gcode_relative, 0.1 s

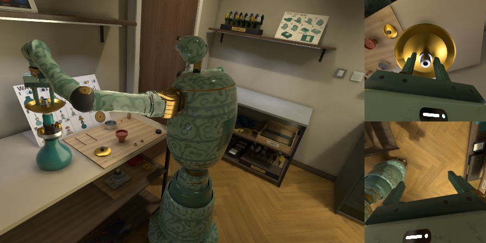R 192 -568 175, 0 0 -100, 0 -100 0, 110. L 522 511 318, 0 0 -100, 58 82 0, 44. Base. Camera -384 918 716, 44 -78 -44, -83 -54 13

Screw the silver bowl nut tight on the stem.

G4 P0
